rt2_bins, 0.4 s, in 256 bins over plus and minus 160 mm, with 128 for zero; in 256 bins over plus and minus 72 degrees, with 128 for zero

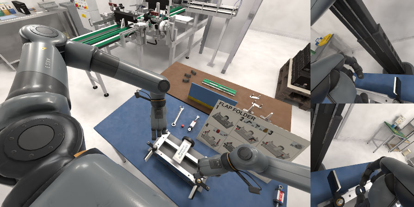R 330 -81 167, 0 0 -100, -50 87 0, 8, tips 18 28 108, 25 61 109, 6 45 63, -14 43 57. L 359 180 266, 1 -4 -100, 82 57 -2, 17, tips 17 -23 108, 26 -69 109, 6 -44 75, -13 -40 66. Base. Head 31 49. Camera 117 40 791, 56 34 -76, 52 -86 0

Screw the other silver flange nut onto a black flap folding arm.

0 126 124 78 128 128 128 255 128 128 128 128 128 128 128 128 128 128 128 128 128 128 128 128 128 128 210 128 128 128 128 128 128 128 128 128 128 128 128 128 128 128 128 128
